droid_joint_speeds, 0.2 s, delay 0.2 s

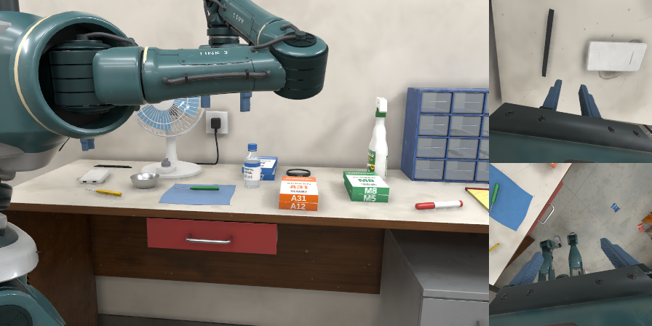R joints 92 43 -63 114 -76 115 -105, 380 -171 395, 0 0 -100, 0 -100 0, 110. L joints 81 73 -88 60 95 -83 -68, 446 595 195, 2 -7 -100, -81 -59 3, 34. Torso joints 374. Base. Camera -247 -827 469, 71 67 -22, 69 -72 1

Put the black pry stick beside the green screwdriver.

[0.00, 0.00, 0.00, 0.00, 0.00, 0.00, 0.00, 0.00, -0.16, -0.20, 0.03, -0.33, 0.01, 0.12, -0.13, 0.69, 0.001, 0.000, 0.000, 0.00]
